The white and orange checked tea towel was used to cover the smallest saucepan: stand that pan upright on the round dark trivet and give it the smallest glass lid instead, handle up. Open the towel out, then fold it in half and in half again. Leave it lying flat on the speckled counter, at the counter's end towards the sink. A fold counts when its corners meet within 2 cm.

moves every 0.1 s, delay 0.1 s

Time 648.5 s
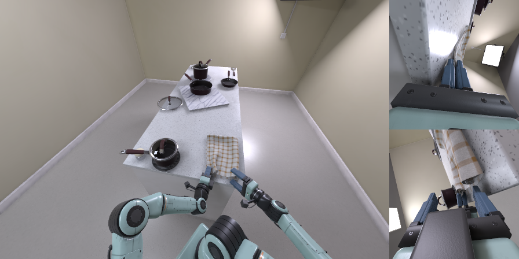C543 R548664335444525579509597476080e587617221 L519674352532521592508402520007e448612276

hold
hold
R499498504
R498496507
R498496510
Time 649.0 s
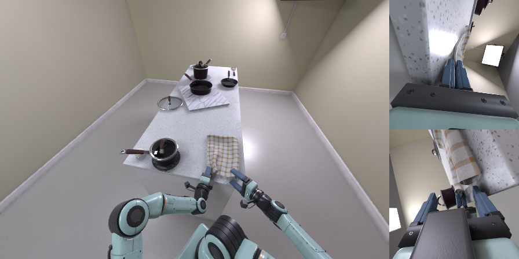C543 R548664335444524579509597476080e587617223 L520674352532521592508402520007e448612276

R499498512
R500501513
R501503513
R502505511
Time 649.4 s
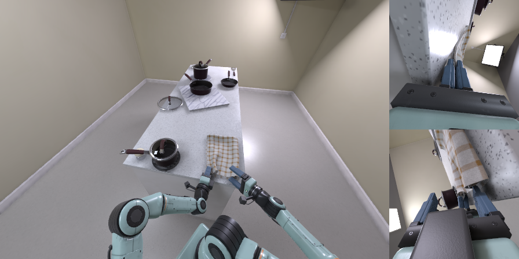C543 R547663339444525579509597476080e590618226 L519674352532521592508402520007e448612276

R502505509
R501505507
R502505504500501500500
R504504502500502500500
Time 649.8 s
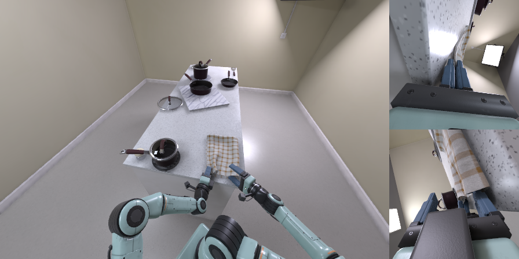C543 R548665342444524579509597476079e592620229 L519674352532521592508402520007e448612276

R508504501500504500500
R511504501499505500500
R513504501499506499500
R514504501499506499500
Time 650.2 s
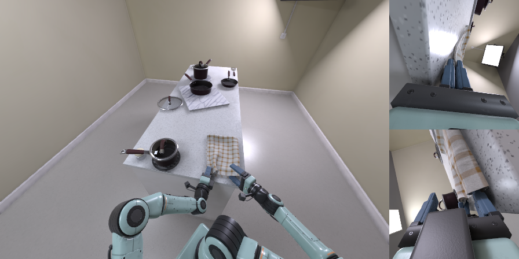C543 R549665342446523581507597477078e592621228 L520674352532521592508402520007e449612277

R515504500499507499500
R516504500499507499500
R516504500499507499500
R515504500499507499500
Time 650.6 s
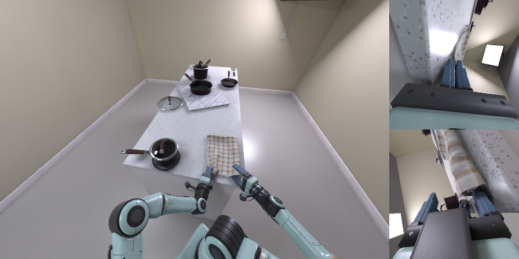C543 R553665342451523584505597477078e591623225 L520674351533521592508402520007e449612277

R515504501498506499500
R511504501498505499500
hold
hold
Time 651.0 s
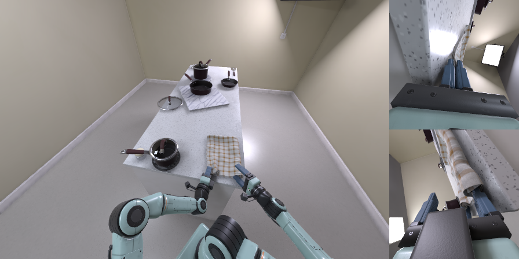C543 R556665342455523587504597476078e590624223 L520674351533521592508402520007e449612277

R505504500
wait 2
R504503500
R503501500
R504499500499502498500
R504498500
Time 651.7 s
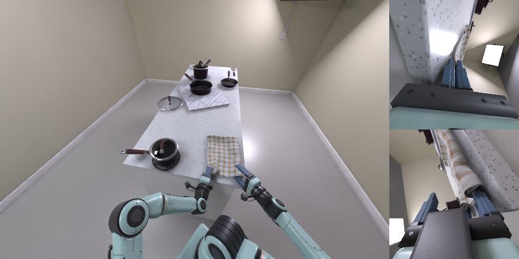C543 R557664342456523587504597476079e589623222 L520674351533521592508402520007e448612277

R506499500499503499500
R507499499499504499500
R509500499500505500500
R509500498500505500500
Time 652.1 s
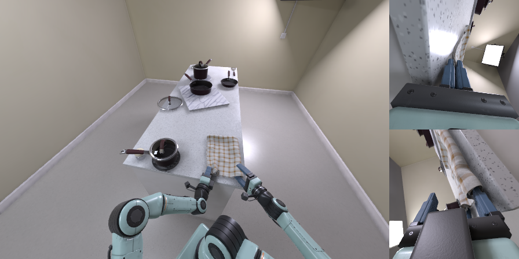C543 R559664342460525588504597475080e588623221 L520674351532521592508402520007e448612276

R509500499500504500500
R508500499500504500500
hold
hold
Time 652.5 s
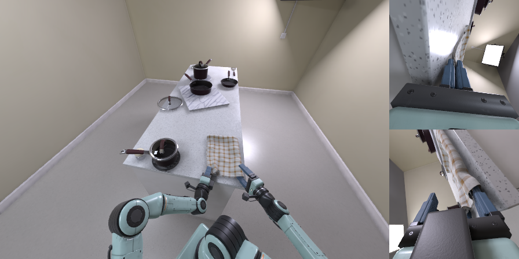C543 R561664342464524590503597475080e587624219 L520674351532521592508402520007e448612276

hold
R499501497500499500500
R498501493500498500500
R496501491500496500500
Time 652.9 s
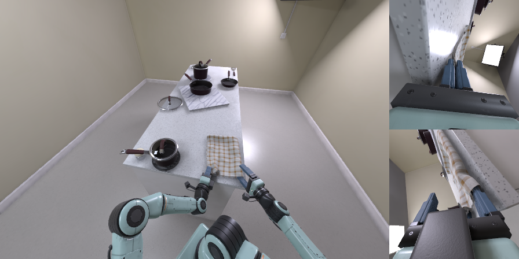C543 R561664341464524590502597475080e586623218 L520674351532521592508402520007e448612276

R494500491500495499500
R491500494501494499500
R489500496501494499500
R488500499501493500500e504494507
